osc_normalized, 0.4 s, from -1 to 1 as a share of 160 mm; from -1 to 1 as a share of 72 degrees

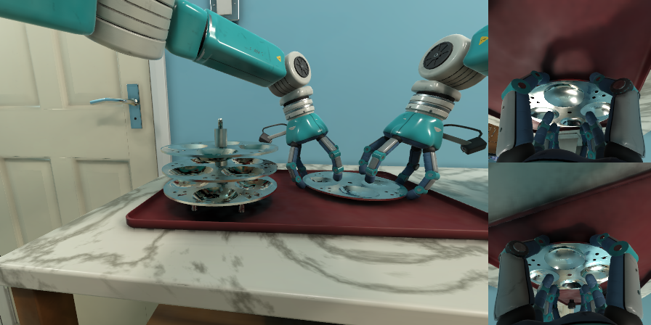R 626 -71 28, -2 34 -94, -72 64 25, 80, tips 0 -47 123, 47 0 123, 0 46 123, -47 0 123. L 624 48 28, 1 -34 -94, 70 68 -24, 80, tips 0 47 123, 47 0 123, 0 -46 124, -47 0 123. Base. Head 22 11. Camera 165 34 141, 91 36 -20, 37 -93 0

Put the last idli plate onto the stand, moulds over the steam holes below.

[0.002, 0.038, -0.001, 0.000, 0.000, 0.000, -0.27, 0.000, 0.000, 0.000, 0.000, 0.000, 0.000, 0.000, 0.000, 0.000, 0.000, 0.000, 0.000, -0.002, -0.038, 0.000, 0.000, 0.000, 0.000, -0.27, 0.000, 0.000, 0.000, 0.000, 0.000, 0.000, 0.000, 0.000, 0.000, 0.000, 0.000, 0.000, 0.000, 0.000, 0.000, 0.000, 0.000]
